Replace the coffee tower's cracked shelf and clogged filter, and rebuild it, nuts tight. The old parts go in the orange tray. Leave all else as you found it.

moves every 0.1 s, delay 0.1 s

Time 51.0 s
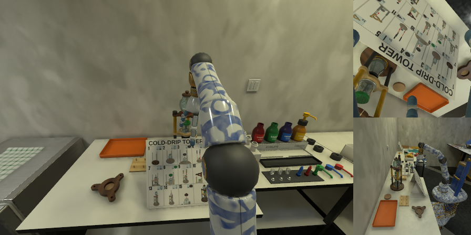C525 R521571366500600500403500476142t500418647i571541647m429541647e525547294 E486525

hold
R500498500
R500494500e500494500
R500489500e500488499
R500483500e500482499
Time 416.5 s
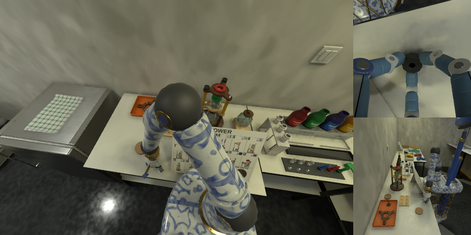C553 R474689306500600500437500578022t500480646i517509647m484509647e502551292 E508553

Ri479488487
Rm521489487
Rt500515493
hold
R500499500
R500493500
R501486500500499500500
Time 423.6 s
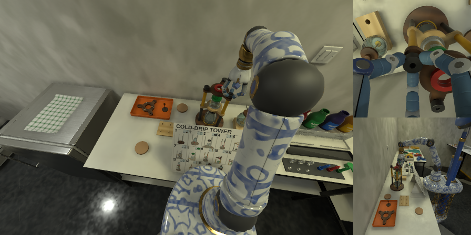C553 R568613369500600500450500587021t500481646i518509646m485510646e546538291 E508553

R499501500500555500500
R499501500500556500500
R499501500499556500500
R499502500499556500500
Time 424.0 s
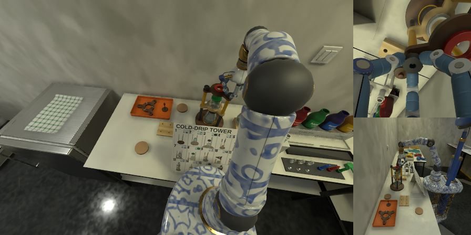C553 R568613368500600500528500596021t500481646i517509646m485510646e542539292 E508553

R500502501500555500500
R499501500500555500500
R499502501500555500500
R499502501500555500500e488503504
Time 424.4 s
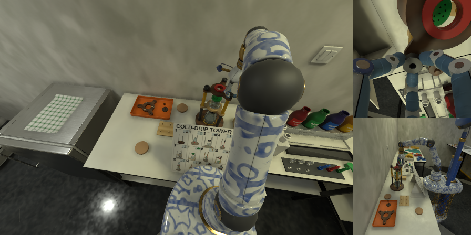C553 R568613368500600500584500555021t500481646i517509646m485510646e540539293 E508553

R499502501500556500500
R499502501499555500500
R499502501499555500500
R499502501499555500500
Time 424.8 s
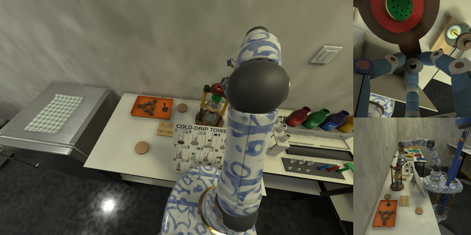C553 R568613368500600500595500468021t500482646i517510646m485510646e536540294 E508553

R500502501499556500500
R500502501499555500500t501514493i477489486m520489488
R500502501499555499500
R500502501500551499500
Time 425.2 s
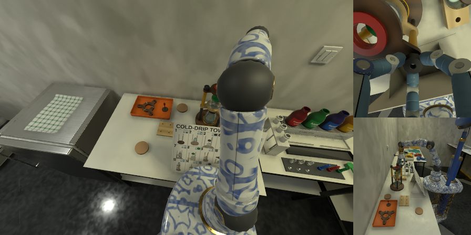C553 R568613369500600500551500414021t500482646i517510646m485510646e532542296 E508553

R500502501500531500500
hold
hold
R500500500500500500500
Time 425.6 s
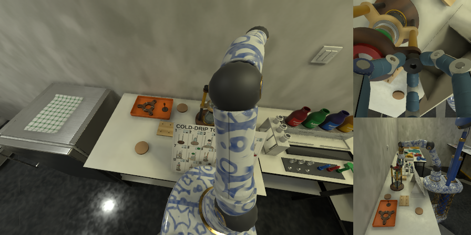C553 R568613369500600500496500400021t500482646i517510646m485510646e529543297 E508553

hold
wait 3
Rt501508497i486494494m512494495
R500501500500498500500t500501500i499499500m501499500
R500502500500488500500t500499500i501500500m499500500
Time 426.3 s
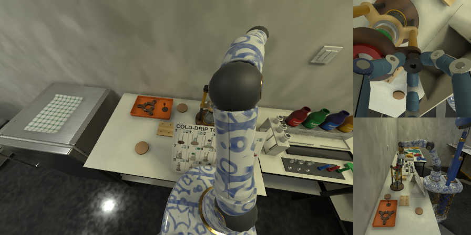C553 R568613369500600500496500400022t500482646i517510646m484510646e529543297 E508553

R500502500500468500500t500498500i501501500m499501500
R501502500500453500500t500498499i501500499m499501499
R501501500500446500500t500497500i502500500m499502500
R501500500501446500500t500497500i503500499m498503499
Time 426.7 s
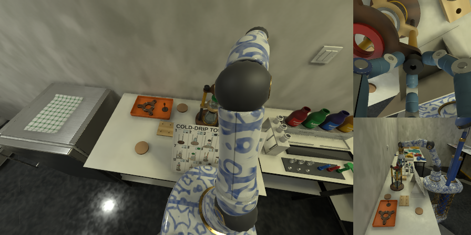C553 R568614369500600499544499410027t500479646i519512646m482511647e531542296 E508553

R500499500501446500500i503501500m498502500
R500499500500446500500i501501500
R500499500500446500500t500499500m498501500
R500500500500446500500t500498500
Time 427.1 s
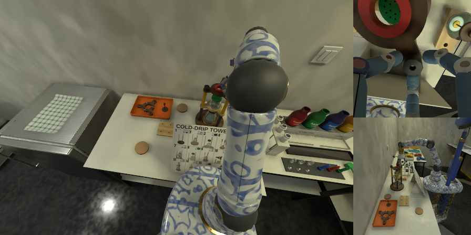C553 R568614369501600500595499469032t500477646i522513646m480513646e536540294 E508553

R500500500500446500500i501500500m498500500
R500499500500447501500
R500499500500447501500
R501500500500446500500
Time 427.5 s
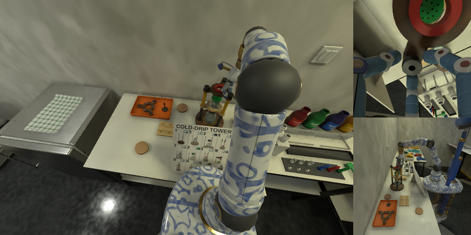C553 R568614369500600499590500544035t500475646i522513646m478513646e540539293 E508553

R501500500501445500500t500499500
R500500500500446500500
R500499499500447500500
R500500500500446500500
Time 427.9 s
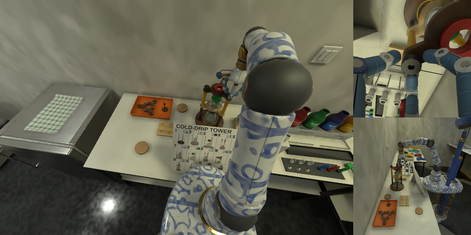C553 R568614369501600500531500595035t500474646i523513646m478513646e543539292 E508553

R500500500500446500500
R500500500500446500500
R500499500500446500500
R500500500500447500500
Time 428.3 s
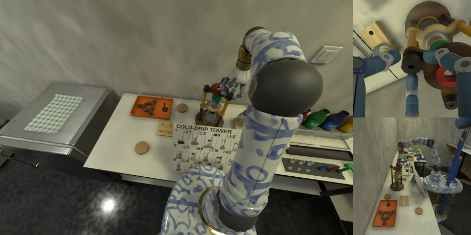C553 R568614369501600500455500589035t500474646i523513646m478513646e545538291 E508553

R500500500500446500500
R500500500500446500500
R500499500500446500500e502500500
R500499500500446500500
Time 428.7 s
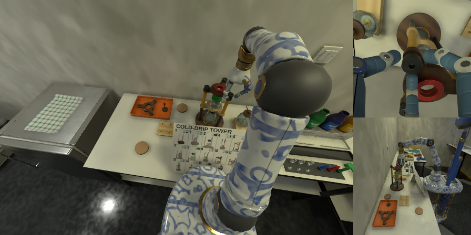C553 R568614369500600500405500531035t500474646i523513646m478513646e548538290 E508553

R499500500500446500500
R500500500500446500500t500503500i496498500m504498500
R500500499500446500500
R500500500500456500500t500503500
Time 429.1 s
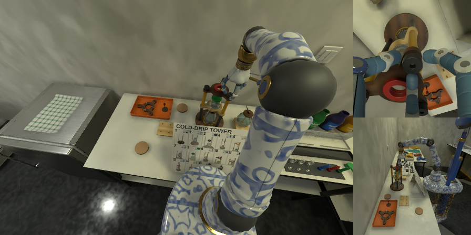C553 R568614369500600500411500455032t500475646i521512646m479512646e549538290 E508553

R500499500500476500500t500503500i496498500m504498500
R500499500500504500500t500503500m504498500
R500500500500532500500t500503500i501500500m504498500
R500500500500549500500t500501501m499500500
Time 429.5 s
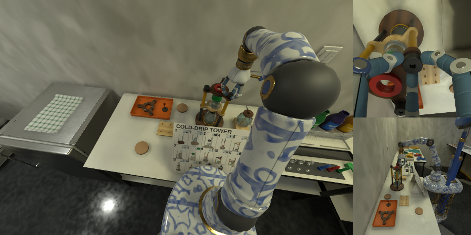C553 R568614369500600500421500438026t500479646i519510647m483510647e551538290 E508553

R500500500500555500500t500504498i491497496m507495496
R500500500500557500500t500511495i482491492m514490492
R500500500500557500500t500516492i476488487m521486487
R500500500500557500500i479489489m519487488
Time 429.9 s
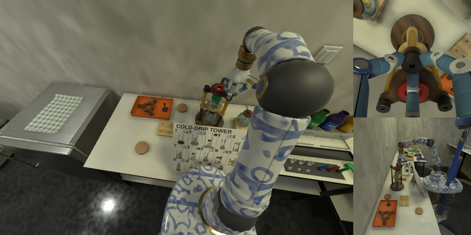C553 R568614369500600500400500503023t500480646i517510646m485510646e549538290 E508553

R501500500500557500500i480489489
R500500499500557500500i481489489
R500500499500556500500
R500500499500556500500e491501503
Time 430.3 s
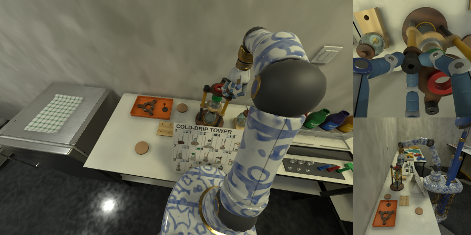C553 R568614369500600500443500582021t500480646i516509645m485509646e546538290 E508553

R500500499500556500500
R499500499500556500500
R499500499500556501500
R499500500499557501500
